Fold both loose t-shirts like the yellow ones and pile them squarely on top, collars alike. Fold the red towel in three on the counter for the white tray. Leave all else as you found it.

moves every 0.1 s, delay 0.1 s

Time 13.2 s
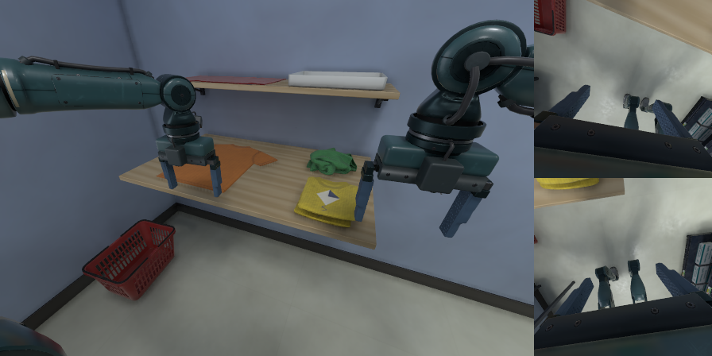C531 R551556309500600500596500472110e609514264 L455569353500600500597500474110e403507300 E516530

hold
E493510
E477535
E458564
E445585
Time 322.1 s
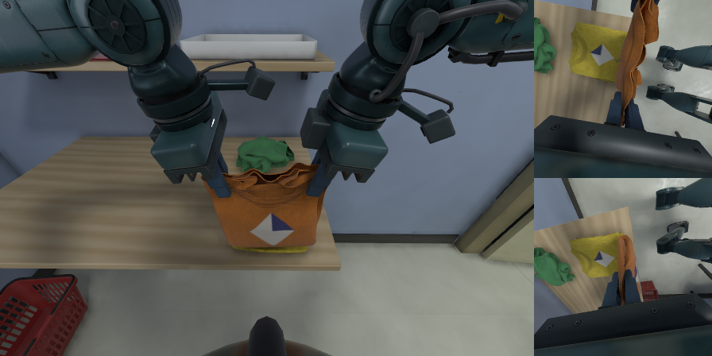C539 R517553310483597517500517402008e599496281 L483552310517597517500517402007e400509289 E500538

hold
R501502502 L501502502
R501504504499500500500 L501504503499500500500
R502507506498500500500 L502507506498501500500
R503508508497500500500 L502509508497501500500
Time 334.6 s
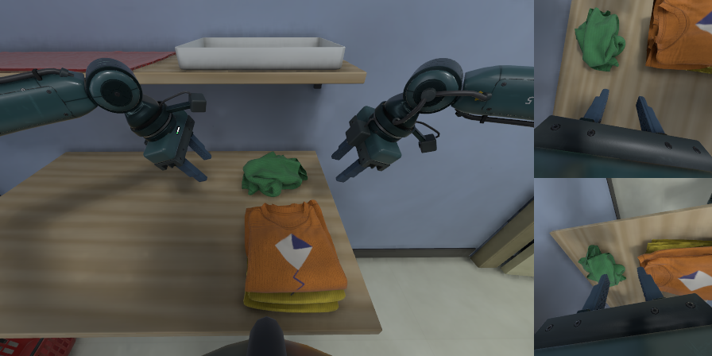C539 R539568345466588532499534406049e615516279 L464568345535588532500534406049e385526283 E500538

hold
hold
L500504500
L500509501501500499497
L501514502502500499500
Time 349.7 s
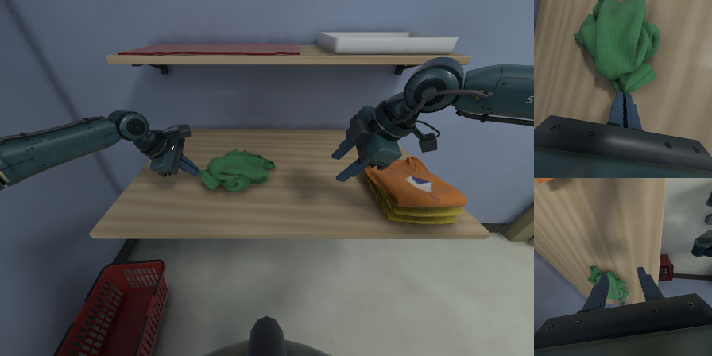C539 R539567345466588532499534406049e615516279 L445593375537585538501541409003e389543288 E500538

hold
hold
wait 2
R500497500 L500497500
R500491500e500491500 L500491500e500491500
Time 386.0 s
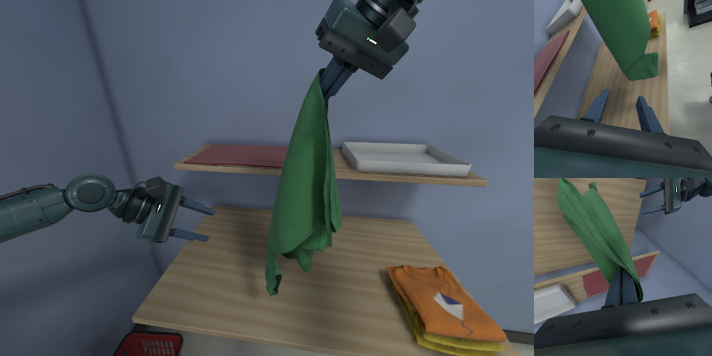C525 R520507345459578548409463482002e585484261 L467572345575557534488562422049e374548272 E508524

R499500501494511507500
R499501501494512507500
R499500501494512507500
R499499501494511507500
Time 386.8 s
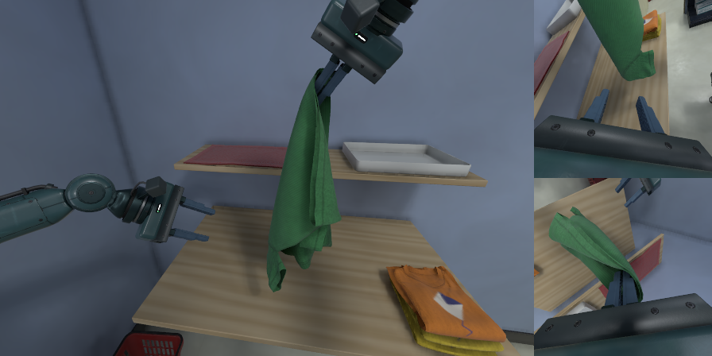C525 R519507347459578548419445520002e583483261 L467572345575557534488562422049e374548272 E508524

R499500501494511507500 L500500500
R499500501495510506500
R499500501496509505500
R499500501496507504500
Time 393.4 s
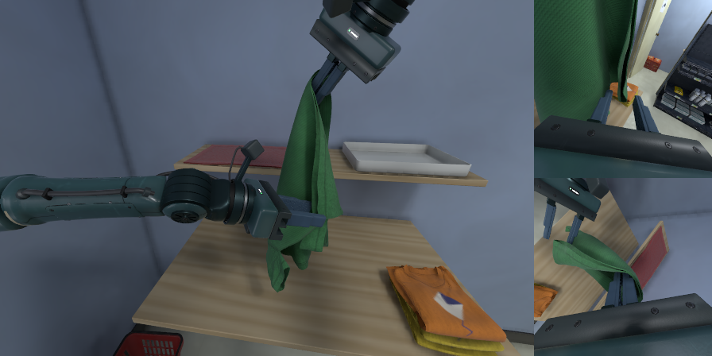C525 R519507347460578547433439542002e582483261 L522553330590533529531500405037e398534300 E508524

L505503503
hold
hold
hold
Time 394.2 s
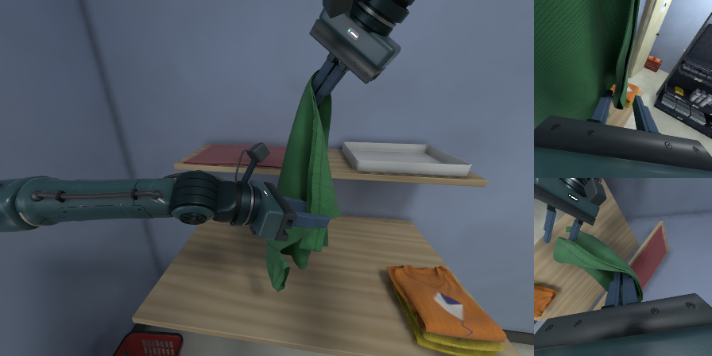C525 R519507347460578547433439542002e582483261 L523554331590533529531500405037e400536302 E508524

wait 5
L502501502500500500497
L504502503500500500494
L504502503
hold
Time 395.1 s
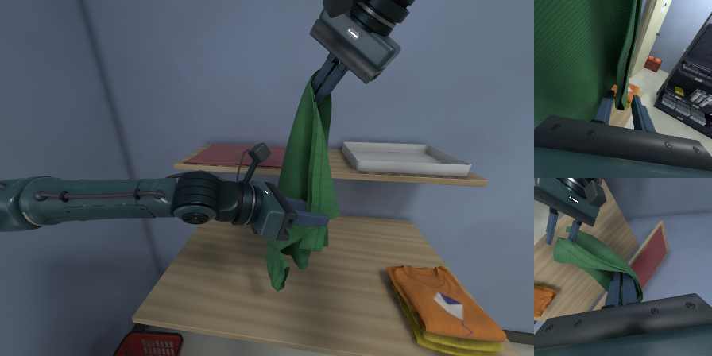C525 R519507347460578547433439542002e582483261 L524555332590533529531500405031e401536303 E508524

L501500501
L500500500500500500492
L500500500
L500500500500500500491
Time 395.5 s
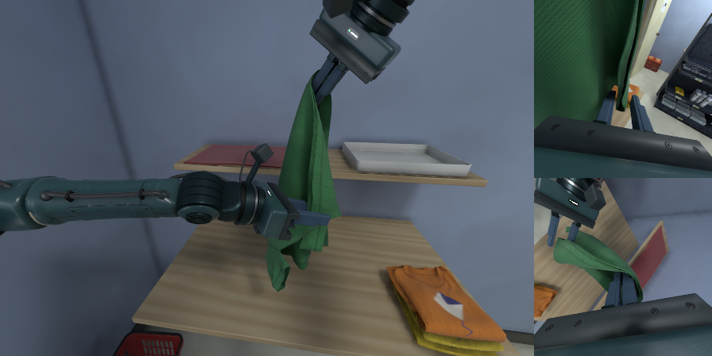C525 R519507347460578547433439542002e582483261 L525555332590533529531500405023e401536303 E508524

hold
hold
hold
L500500500500500500493
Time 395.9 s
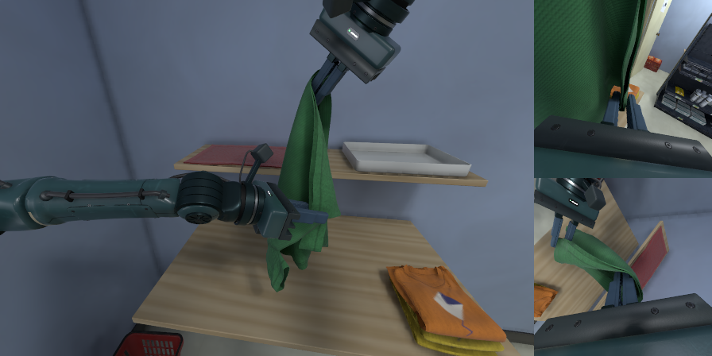C525 R519507347460578547433439542002e582483261 L525555332590533529531500405014e401536303 E508524

hold
hold
L500500500500500500504
L500500500500500500495
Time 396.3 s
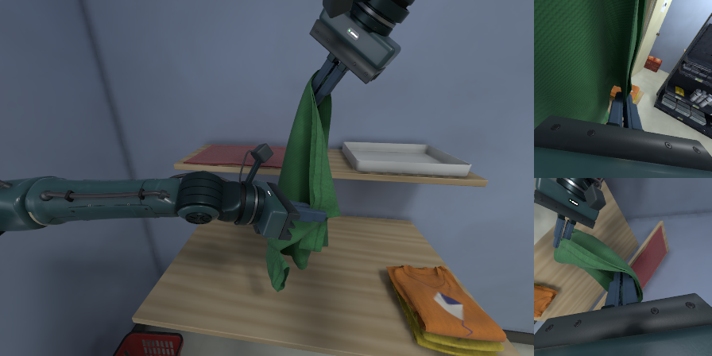C525 R519507347460578547433439542002e582483261 L525555332590533529531500405004e401536303 E508524

hold
hold
hold
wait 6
R501500500501498499500 L497499499
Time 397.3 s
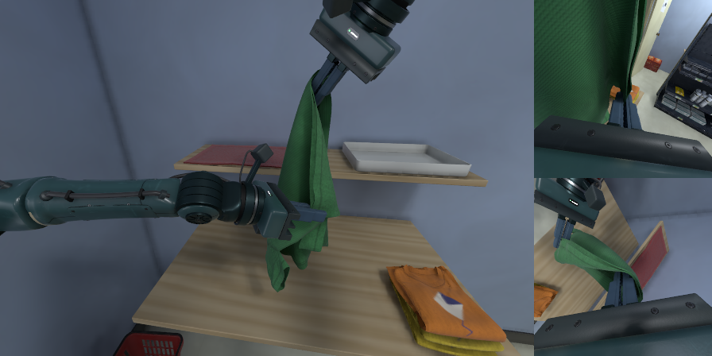C525 R519507347460578547433439542002e582483261 L525555332590533529531500405003e401536303 E508524

R502500500502496498500 L494499497500500501500
R502500499503494496500 L490499495500500503500
R502501499504492495500 L487499494500500504500
R503501499506490494500 L483498493500501504500
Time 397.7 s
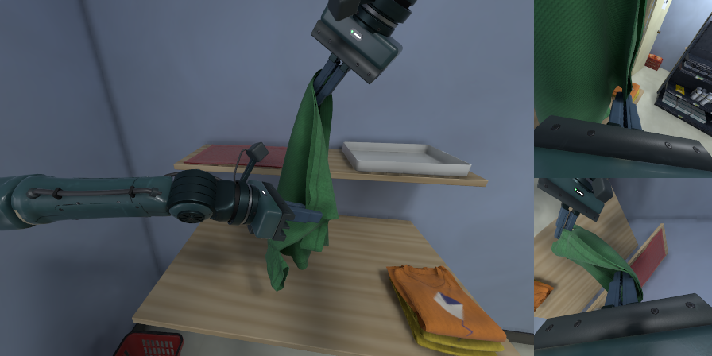C525 R519507347460578547427441535002e583484262 L522555331589535529531500405003e399535301 E508524

R504501499506488493500 L482498493500501505500
R504501499506488492500 L482497494500501506500
R504502499506488492500 L482497496500501506500
R504503499507487492500 L482496497500502506500e489493488
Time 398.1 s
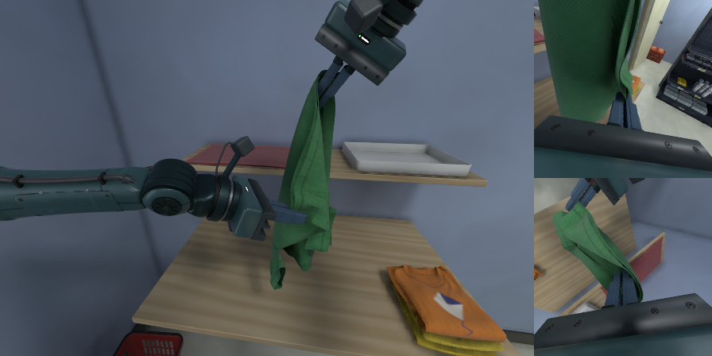C525 R521508347460578547417447517002e585485262 L514553328586542528530503405003e394531296 E508524

R504503499507487493500 L482496497501502506500
R504503499506488493500 L483496498501502506500
R504503499506488492500 L484495499501502506500
R503503499506487492500 L484495500501502507500
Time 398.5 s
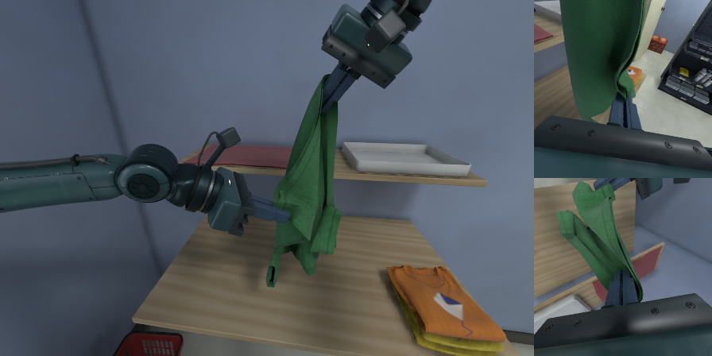C525 R523509346459578547410456496002e588487263 L506552327583549526527506404003e389529291 E508524

R504503498506487492500 L484495501502503507500
R505503498507488493500 L484494503503503507500
R504503498507488493500 L484494504503504507500
R504503498506488492500 L483493505504505508500
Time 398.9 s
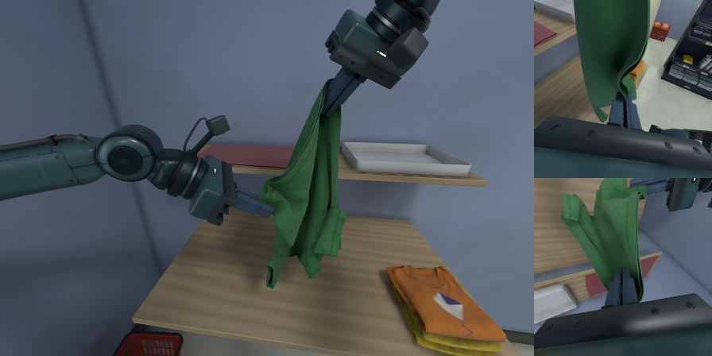C525 R525511346459578548409467475002e591488263 L499549327579557524521511403003e387529288 E508524

R504504499506487492500 L483492507506506508500
R504504498506487492500 L483492508507508509500
R505505498506488493500 L484491508507509509500
R505505498507488493500 L485490509508509509500e502494500
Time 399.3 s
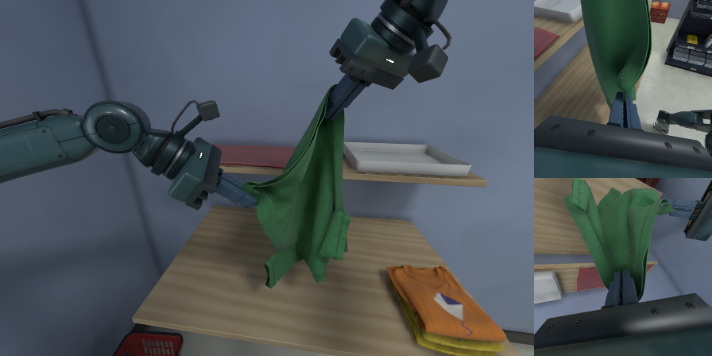C525 R526512345460578547412481456002e594490263 L492546330574564521509521403003e386529287 E508524

R504504498507488492500 L486490509508508509500e503491500
R505504497506488492500 L486490510507507509500
R505505497506487492500 L487490510506507509500
R505506498506487493500 L489489510505505508500
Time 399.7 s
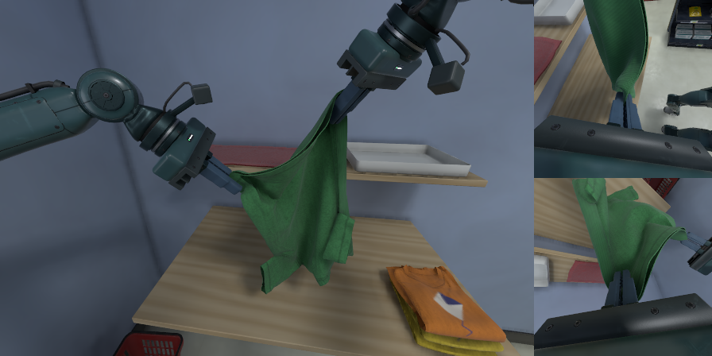C525 R528514344460578548420496440002e597492263 L486542334567572520494531405003e387526287 E508524

R504505498506488493500 L492489509504503507500
R504505497506488492500 L493489508502501507500
R504506497506488492500 L494489508501500506500
R505506498505488492500e504502498 L495489508501499505500
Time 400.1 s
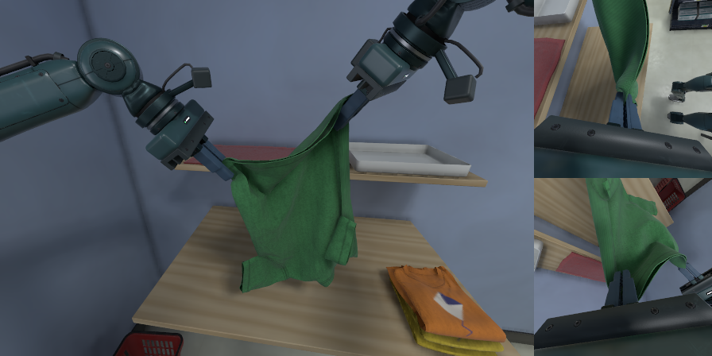C525 R530517343460578547433510426002e600495263 L482537337560578520487534407003e390523289 E508524

R505505498504488491500 L496489508500498505500
R504505497503488491500 L495488508500498505500
R504506497502488490500 L496487508500498506500
R505506497502488490500 L497487509500498506500
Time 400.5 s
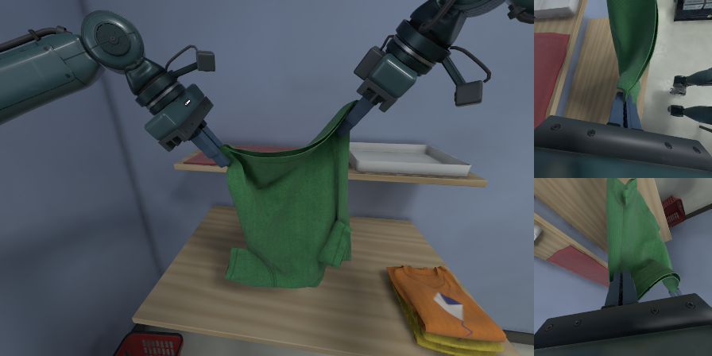C525 R532519342462581545450522417002e601496263 L480532341553582521486533407003e393519291 E508524

R505506497501488489500 L498487509500499505500
R505506497501488489500 L498487509500499504500
R504506498501488489500 L498487509500498504500e512486501
R504506498501489490500 L499487508501498504500e512486501
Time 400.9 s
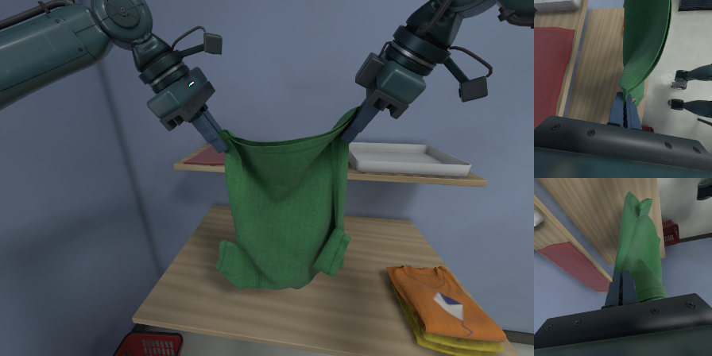C525 R534522340467586540470531410002e600497265 L479526344547586522486532406003e398514293 E508524

R504505497500491491500 L500489506501498504500
R503503498500494493500 L500492505500499503500
R501502499500495495500 L500494504500499502500
L500497502
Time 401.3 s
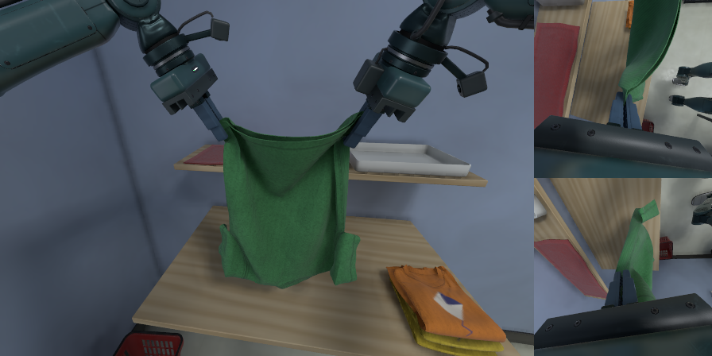C525 R536524340473589537485534407002e599496266 L479522347542588523486531406003e403510294 E508524

hold
L500500500
R500500500
hold
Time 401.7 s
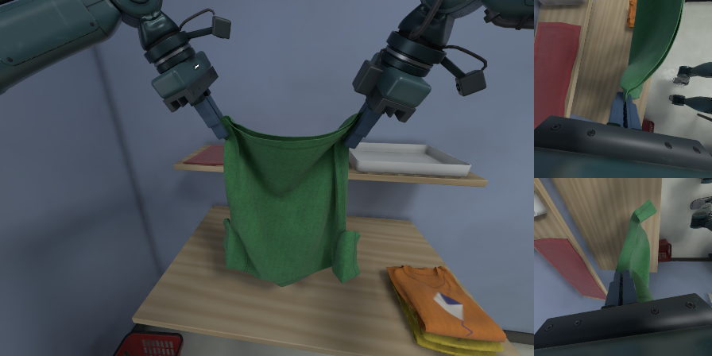C525 R536524340474589536487534407002e598496267 L479521347541588524487532406003e404509294 E508524

R501500500
R501500500500500499500 L499500500500500501500
R502501500499501498500 L498499501
R502501501499501497500 L498499501500500502500
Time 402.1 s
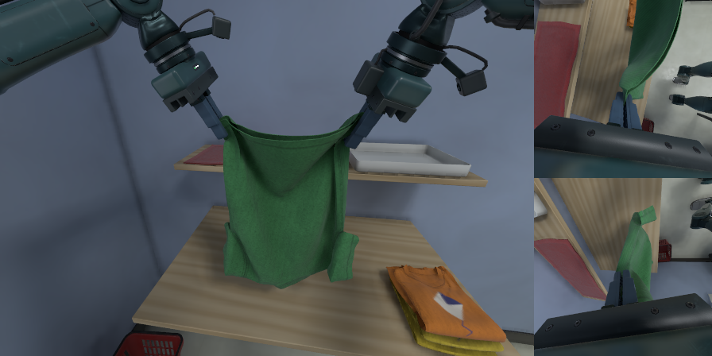C525 R536524340474590536487534407002e598496267 L478521347541588524487531406003e404509294 E508524

R503501501499501496500 L497499501500499502500
R504501500498502495500 L497499501500499503500
R504500500498502494500 L496499502500499503500
R504501501498502494500 L496499502501499504500
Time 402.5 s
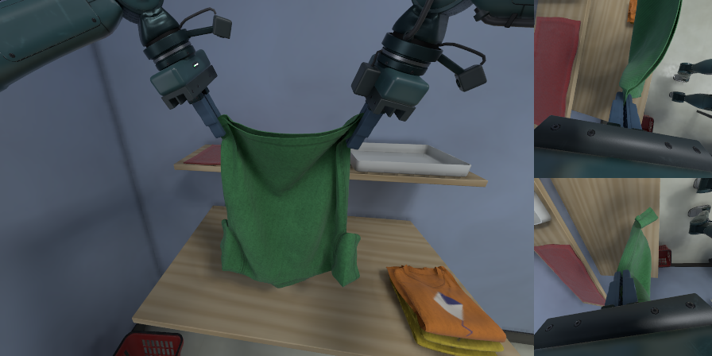C525 R537524340481592535486532406002e596495267 L477521348537590524487531406003e405508294 E508524

R504501501499501495500 L497499501501499504500
R504501501499501496500 L498499501500499503500
R503501501499501497500 L498499501500499502500
R502501501499501497500 L497499501
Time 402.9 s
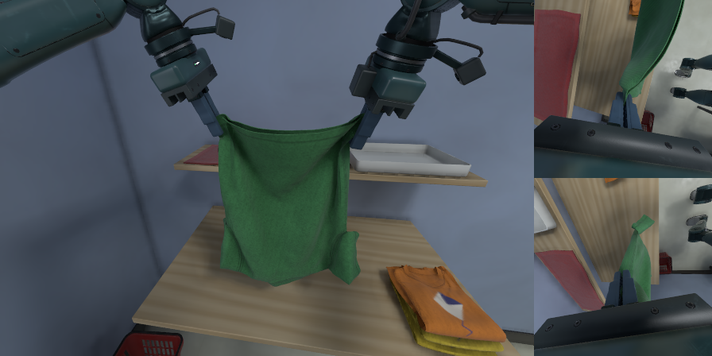C525 R539525340488594533487532406002e593494268 L476520349533591525487531406003e406507294 E508524

R501500500499501498500 L498500501500500501500
R500500500
hold
hold
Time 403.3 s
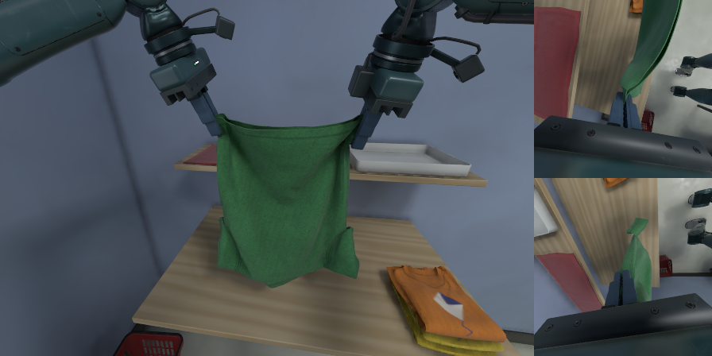C525 R539525341491594532486531406002e592493268 L475520349531592525487530406003e407506294 E508524

hold
hold
hold
hold
hold
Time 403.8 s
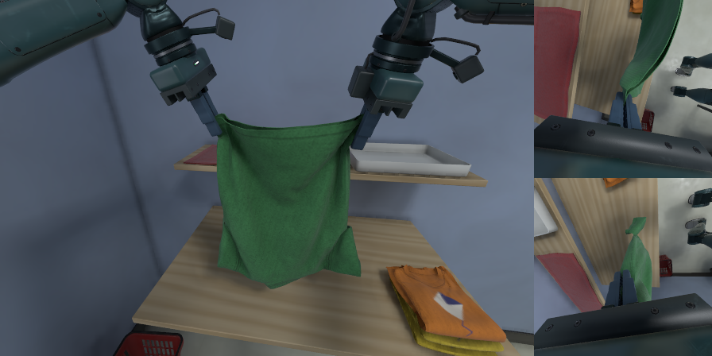C525 R539525341491594532486531406002e592493268 L475520349531592525487530406003e407506294 E508524

hold
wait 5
R501500500
L499499500
R502500499 L498499500
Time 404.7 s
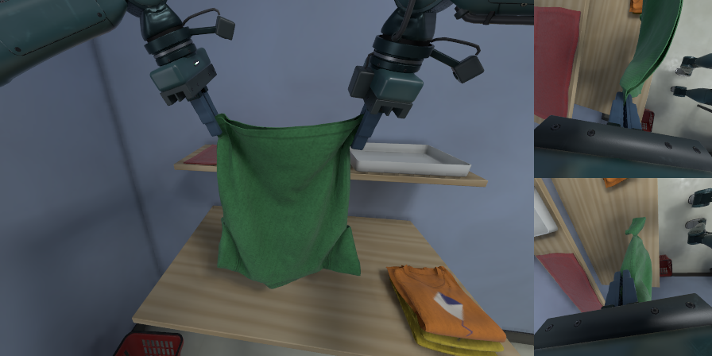C525 R540525341491594532486531406002e592493268 L475520349531592525487531406003e407506294 E508524

R503500499 L497500500
R503499499 L497500500
R503500499 L497500500
R502500500500499500500 L497500501
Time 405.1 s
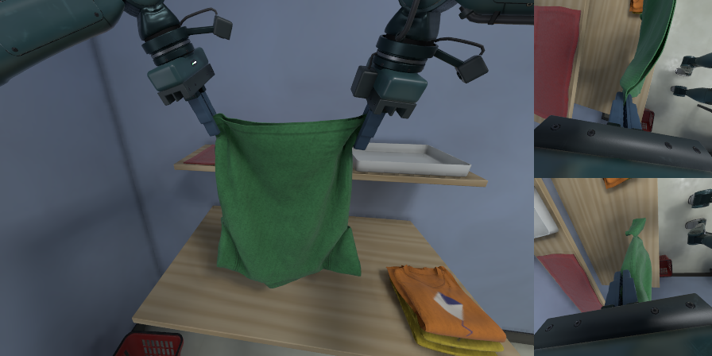C525 R541525340491594532486531406002e593494268 L474520349531592525487531406003e406507294 E508524

R502500500 L498500500501500500500
hold
L500499500
hold
